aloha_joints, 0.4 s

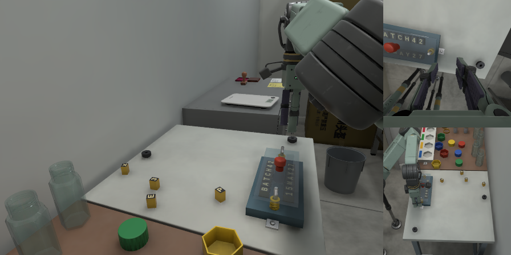R joints -73 114 57 131 51 97 -95, 508 -15 112, 0 1 -100, 47 -89 -1, 41. Torso joints 475. Base. Camera 319 585 332, 62 -70 -36, -76 -65 -5
[-1.281, 1.986, 0.995, 2.294, 0.884, 1.688, -1.659, 0.34, 0.475, 0.000, 0.000, 0.000]

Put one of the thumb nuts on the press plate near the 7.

[-0.852, 1.926, 1.177, 2.242, 1.048, 1.639, -2.109, 0.34, 0.476, 0.000, 0.000, 0.000]
